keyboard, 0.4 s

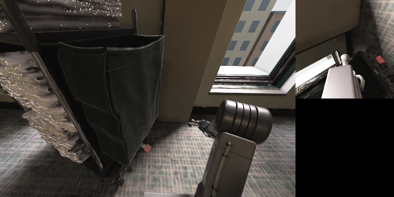R 336 585 543, -18 50 85, 11 87 -49, 40. Base. Camera 1103, 0 57 82, 100 0 0

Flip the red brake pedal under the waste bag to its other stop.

> a55 f56 w2 i5 q9 j2
